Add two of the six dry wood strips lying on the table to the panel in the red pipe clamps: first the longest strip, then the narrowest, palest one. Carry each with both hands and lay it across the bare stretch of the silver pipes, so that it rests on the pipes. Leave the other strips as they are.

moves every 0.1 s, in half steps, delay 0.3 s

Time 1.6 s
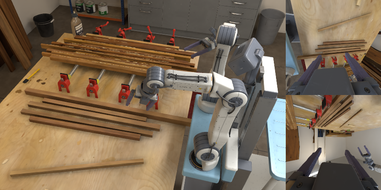C543 R565720575409525466532488406080e601668536 L496711458473591532404470502080e585668434

R502444499e500444500 L500442500e500444500
R500444500e500444500 L500444500e500444500
R500446500e501444502 L500446500e500444500
R500446500e501444502 L500446500e502444499
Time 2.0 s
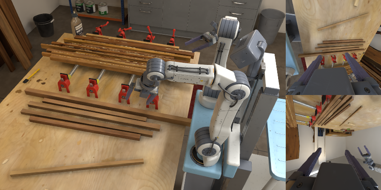C543 R565711574409525466532488406080e601659536 L496701458473591532404470502080e585658434

R500446500e501444502 L500446500e500444500
R500444500e500444500 L500444500e500444500
R500446500e500444500 L500446500e500444500
R500452500e502444503 L500452500e503444501
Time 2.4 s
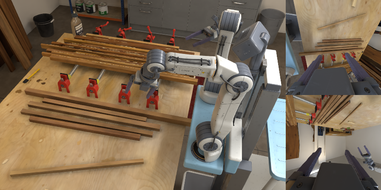C543 R565703574409525466532488406080e601652536 L496694458473591532404471502080e585652434

R500462500e503452505 L502462499e504450500
R500476500e503468505 L502476499e503466501
hold
hold
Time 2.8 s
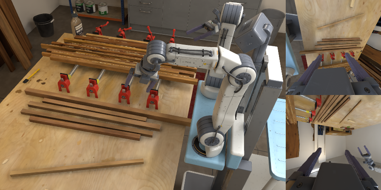C543 R565694574409525466532488406080e601641537 L496684458473591532404470502080e585640434

hold
R497500499502500499461 L498500501500500500461
R488510500507496496500 L495508507499504503500
R477522499512490493500 L491520517498508505500
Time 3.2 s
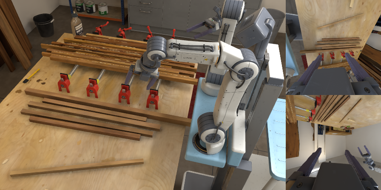C543 R565692575409525466532488406080e601639537 L496682458473591532404471502080e585638434

R462536498519484489500 L488534527498514508500
R451548498526480485500 L484546534497516511500
R443554497532478484500 L481554540496520514500
R441558496536476482500 L483558544495522516500
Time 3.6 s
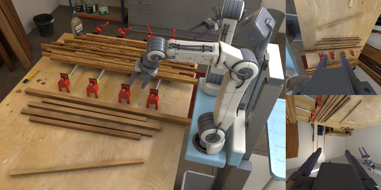C543 R564693574411528465534490406080e601639537 L495683459472590532405469504041e585638434

R441558496537474484500 L484560545495522516500
R440558495538472486500 L486560544495522516500
R440558495540470489500 L489560545494522515500
R441556496541470491500 L490562544494522515500
